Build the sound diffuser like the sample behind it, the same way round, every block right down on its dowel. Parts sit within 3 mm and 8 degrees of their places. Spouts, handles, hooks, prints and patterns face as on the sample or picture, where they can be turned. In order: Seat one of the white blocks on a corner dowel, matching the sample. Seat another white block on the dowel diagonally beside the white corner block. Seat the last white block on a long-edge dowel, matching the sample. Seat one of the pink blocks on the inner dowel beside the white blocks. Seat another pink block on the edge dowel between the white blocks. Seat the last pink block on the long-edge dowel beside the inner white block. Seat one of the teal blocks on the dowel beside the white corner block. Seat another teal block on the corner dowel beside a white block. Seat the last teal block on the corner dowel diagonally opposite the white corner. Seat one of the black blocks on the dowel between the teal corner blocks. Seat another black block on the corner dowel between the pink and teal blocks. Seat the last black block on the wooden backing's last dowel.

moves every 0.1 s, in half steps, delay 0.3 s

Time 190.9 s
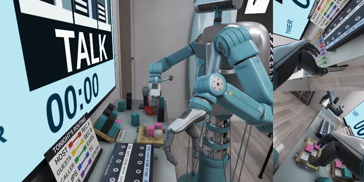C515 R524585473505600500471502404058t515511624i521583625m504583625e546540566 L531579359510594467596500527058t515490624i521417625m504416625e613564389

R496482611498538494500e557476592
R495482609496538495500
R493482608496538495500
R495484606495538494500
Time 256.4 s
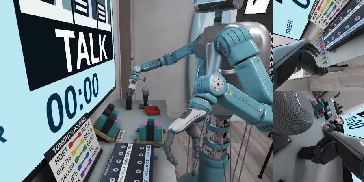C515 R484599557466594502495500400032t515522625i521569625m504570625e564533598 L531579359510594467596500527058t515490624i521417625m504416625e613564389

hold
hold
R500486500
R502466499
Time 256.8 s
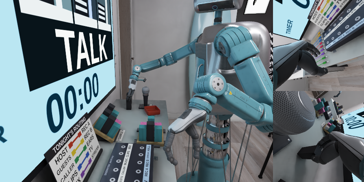C515 R484599557465594502495500400030t515524624i520569625m504569625e564533598 L531579359510594467596500527058t515490624i521417625m504416625e613564389

R501440492
R506424478500502500500
R512420456e499462518
R519426436e494464512
R524442419500502500500e490474503
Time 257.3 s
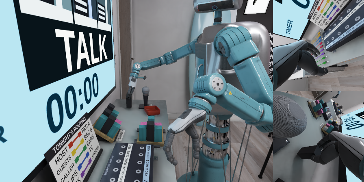C515 R484592556466594502495500400030t515524624i520569625m504569626e565531600 L531579359510594467596500527058t515490624i521417625m504416625e613564389

R527456410e482484493
R527470402e477492482
R527480400499502498500e471498474
R529486398e469502468
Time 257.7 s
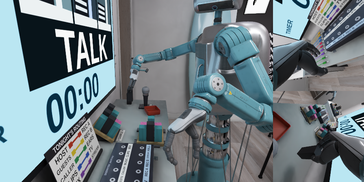C515 R488577544465594503493501400030t515524624i520569625m504569626e564524602 L531579359510594467596500527058t515490624i521417625m504416625e613564389

R530492400e465506464
R529494398498502501500
R530498397
R530496397499502498500
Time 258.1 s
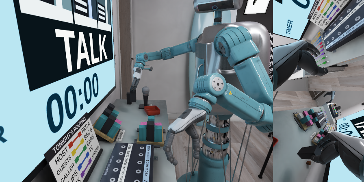C515 R493573523466594503492501400030t515524624i520569625m504569626e558523598 L531579359510594467596500527058t515490624i521417625m504416625e613564389

R530498400499502498500
R529500398500502500500
R530502400
R527504407500502500500
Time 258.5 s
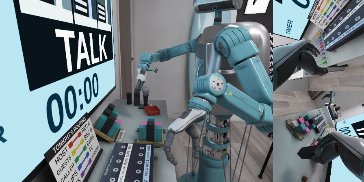C515 R499572502466594503491500400030t515524624i520569625m504569626e550525587 L531579359510594467596500527058t515490624i521417625m504416625e613564389

R524508419
R517514442
R511520464
R505514484
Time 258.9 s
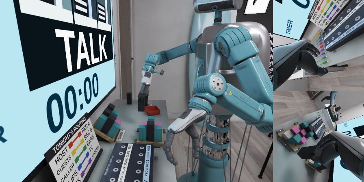C515 R504572484466594504490500401030t515524624i520569625m504569626e543529572 L531579359510594467596500527058t515490624i521417625m504416625e613564389

hold
hold
hold
R500500500498498501500
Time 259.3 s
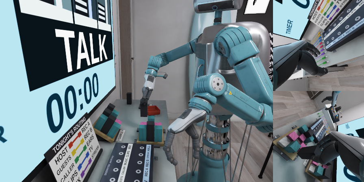C515 R507575472466594504489500401030t515524624i520569625m504569626e542532564 L531579359510594467596500527058t515490624i521417625m504416625e613564389

R502502499498494501500
R502514499t502529491m500489496
R500526500
R500534500
R500536500e504510499
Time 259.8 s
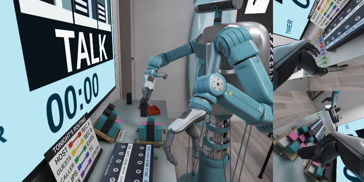C515 R508576472465594503491499400030t515524624i520569625m504569626e542532565 L531579359510594467596500527058t515490624i521417625m504416625e613564389

R500536500
R500534500
R500528500
R502520499
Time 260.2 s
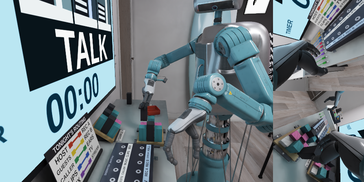C515 R508582472465594502492499400030t515524624i520569625m504569625e543535564 L531579359510594467596500527058t515490624i521417625m504416625e613564389

R502516496
R504516495
R503516498
R503514500
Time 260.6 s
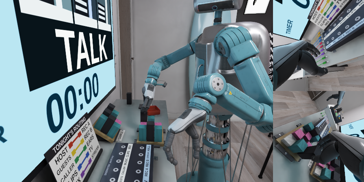C515 R508588472465594502492499400030t515524624i520568625m504569625e544537564 L531579359510594467596500527058t515490624i521417625m504416625e613564389

R501514502500502500500
R502516503500504500500
R502516503
hold
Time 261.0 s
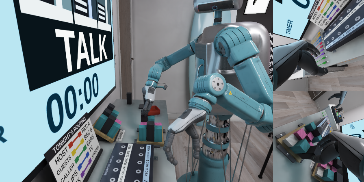C515 R508591471465594502492499400030t515524624i520568625m504569625e545539563 L531579359510594467596500527058t515490624i521417625m504416625e613564389

hold
R500510503t502515496i500490497m500494498
R500506503500500500500t501500500i500499500m500499500
R501504502t500499500i500501500m500501500
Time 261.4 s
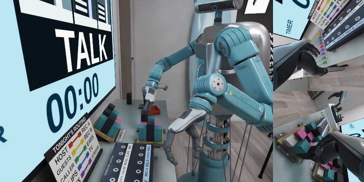C515 R508592471465593502490499401030t513524624i520568625m504569625e546540563 L531579359510594467596500527058t515490624i521417625m504416625e613564389

R500496500t500499500i500502500m500502500
R496472501500502490500t500499500i500502500m500502500
R491448502500502480500t500498500i500503500m500503500
R493458500500502483500t500497500i500503500m500503500
R497482500t501498500i500502500
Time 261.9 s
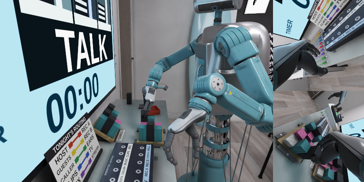C515 R508591472465594502490499401035t513521624i520570625m503571626e546540563 L531579359510594467596500527058t515490624i521417625m504416625e613564389

Rt501500500
Rt501501500m501500500
Rt501501500i501500500
R498502501500500497500t501506500i501495500m501494500
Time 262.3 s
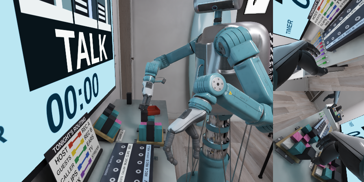C515 R508584472474597502489500401040t514518624i520573625m503574626e543535563 L531579359510594467596500527058t515490624i521417625m504416625e613564389

R498502501500500493500t501511500i501489500m500488500
R497500500499500488500t501512500i500488500m500487500
R497500500500500487500t500511500i500488500m500489500
R497502500500500487500t500506500i500495500
R499502498499500486500i500496500
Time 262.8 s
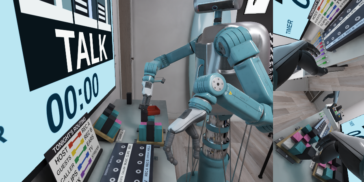C515 R508585472477597502489500401024t515527624i522566625m504566626e543535563 L531579359510594467596500527058t515490624i521417625m504416625e613564389

R499502498499502486500t500500499
R498502501499502486500m500499500
R498502501500500487500t500501501
R497502500500500487500t500500501i500499499m500499499
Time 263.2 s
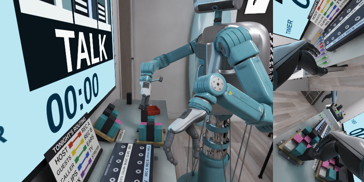C515 R507585472487599502489501401009t515534624i521558626m504557626e542534561 L531579359510594467596500527058t515490624i521417625m504416625e613564389

R497502500500502487500
R497502500499502486500t500503500i500501500
R498504501499500488500i500501501
R500508500m500501501
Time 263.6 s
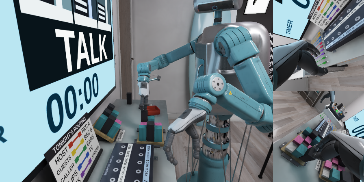C515 R507585472497600502488502401007t515534625i521556625m504556625e541534559 L531579359510594467596500527058t515490624i521417625m504416625e613564389

R501518502502500499500
R502530503
R503544508503500500500m500501500
R503556510504500499500e509516498
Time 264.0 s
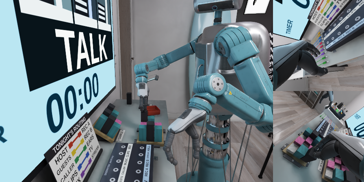C515 R507586472503600501488502401005t515537625i521557626m504557625e541534557 L531579359510594467596500527058t515490624i521417625m504416625e613564389

R503556510
R501544512t500500499
hold
hold
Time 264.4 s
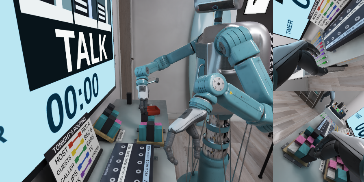C515 R508590471503600501488502401004t515537625i521556625m504556625e542536557 L531579359510594467596500527058t515490624i521417625m504416625e613564389

Ri500502500
R504536512t500496500i500506500m499506501
R502508506503500500500t500489500i499513500m499513501
R500478503500500500500t500481501i499520500m499520501
R492464509497504500500t500474500i499527499m500525500
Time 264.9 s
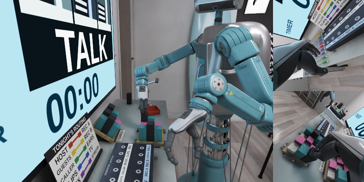C515 R508590471503600501488501401005t515536624i521556625m504556624e542536557 L531579359510594467596500527058t515490624i521417625m504416625e613564390

R484464525499510498500t500481500i500519500m500519500
R474480555499520496500t500490500i501508501m501509500
R463492578499528496500t500498500i501500501m501501500
R458498594498534494500m500498500
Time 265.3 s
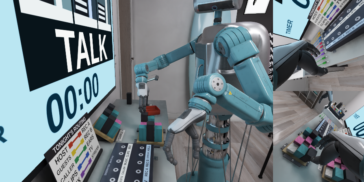C515 R507585473503600501486501401050t515515624i520580624m504580625e541534558 L531579359510594467596500527058t515490624i521417625m504416625e613564389

R459498598497536492500e522490569
R463500598497536492500
R464500595497538492500
R468502594497538492500
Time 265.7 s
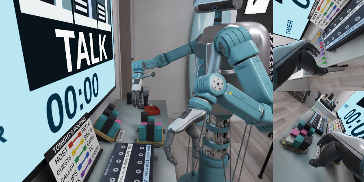C515 R499583490507600498465501406058t515510624i521584625m504584625e544533569 L531579359510594467596500527058t515490624i521417625m504416625e613564389

R470502593495538494500
R474502592496538495500
R476504591496538495500
R479502591494536495500
